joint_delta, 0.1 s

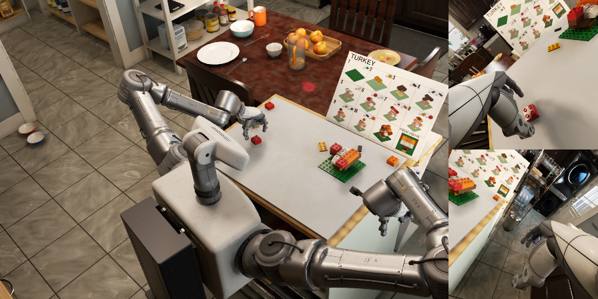R joints 104 87 -99 130 -112 59 -106, 503 -259 156, 0 0 -100, 100 0 0, 74, tips 11 6 134, 25 96 135, 7 96 135, -11 43 71. L joints 52 101 -78 131 43 -39 67, 536 429 62, 0 1 -100, -100 7 1, 45, tips 12 -9 134, 16 -92 136, 7 -47 80, -11 -43 71. Torso joints 706. Base. Camera -313 -732 1291, 38 64 -67, 80 -59 -11

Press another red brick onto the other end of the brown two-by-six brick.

R500500500500500500500501t500500500i500500500m500499500r500500500 L493494499497487501509498t500498500i500503500m500500500r499500500 B500500500
